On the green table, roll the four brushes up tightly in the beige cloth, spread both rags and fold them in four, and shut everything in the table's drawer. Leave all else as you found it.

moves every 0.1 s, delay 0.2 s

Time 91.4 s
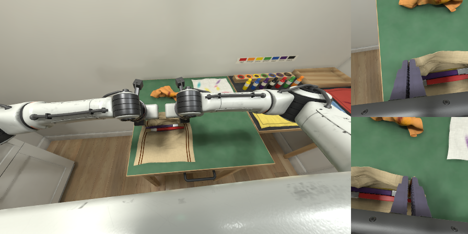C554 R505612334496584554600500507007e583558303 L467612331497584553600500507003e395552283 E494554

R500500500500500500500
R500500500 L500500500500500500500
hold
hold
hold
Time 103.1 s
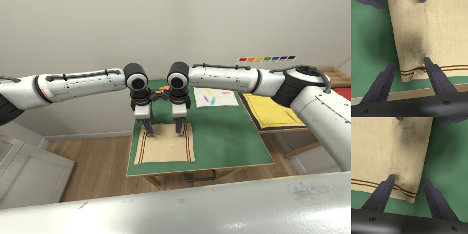C554 R502619325500600500493500600063e575548308 L470619323500600500507500400064e404542290 E494554

R501511501 L502510501
R501509500 L501509500
R500508500 L500509500
R499508500 L500508500
R500507500 L500508500
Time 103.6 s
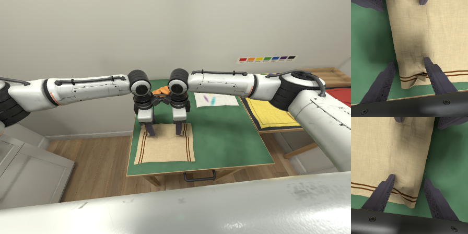C554 R502624325500600500493500600063e574551307 L471624324500600500507500400064e405544291 E494554

R500506500 L500507500
R500505500 L500505500
R500503499 L500503500
hold
hold
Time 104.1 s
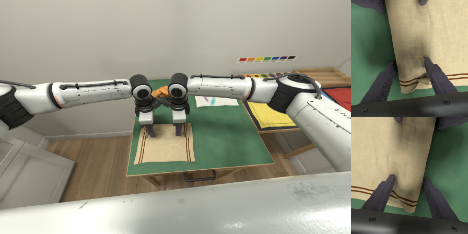C554 R502628325500600500493500600063e574552307 L471628323500600500507500400064e406545291 E494554

hold
R500500499500500500497 L500500499500500500497
L500500498
R500500499
hold
R500500500500500500497 L500500500500500500497
hold
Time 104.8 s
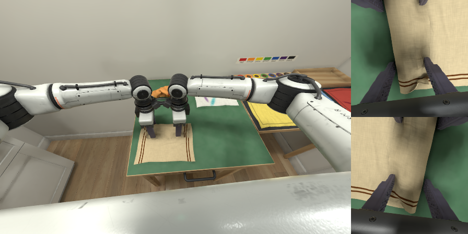C554 R502628324500600500493500600060e574552307 L471628323500600500507500400061e405546290 E494554

R500500500500500500497 L500500500500500500497
hold
R500500500500500500497 L500500500500500500497
hold
R500500500500500500497 L500500500500500500497
